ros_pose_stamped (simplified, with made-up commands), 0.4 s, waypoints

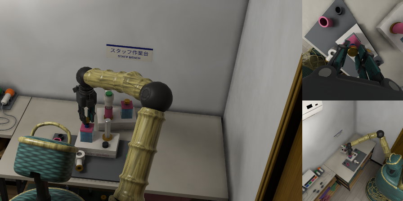R 746 -45 188, 0 0 -100, 52 -86 0, 27. Camera -860 -258 1481, 81 -4 -59, 0 -100 7
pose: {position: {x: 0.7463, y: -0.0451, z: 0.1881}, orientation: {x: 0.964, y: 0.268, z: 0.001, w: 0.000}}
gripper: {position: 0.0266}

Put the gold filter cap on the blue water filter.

pose: {position: {x: 0.7461, y: -0.0466, z: 0.1757}, orientation: {x: 0.964, y: 0.267, z: 0.001, w: 0.000}}
gripper: {position: 0.0170}
